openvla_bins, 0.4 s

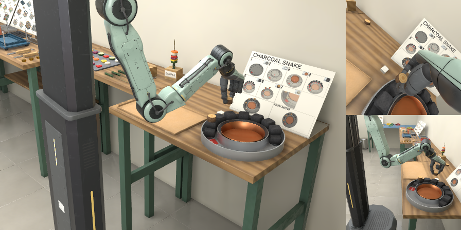R 245 -74 1821, -2 90 44, 61 -34 72, 17, tips 20 31 148, 20 81 150, 8 54 76, -14 52 67. Base. Camera 836, 3 -90 -43

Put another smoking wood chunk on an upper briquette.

136 144 123 127 128 130 6 128 131 127 128 126 127 128 128 128 128 128 128 128 128 128
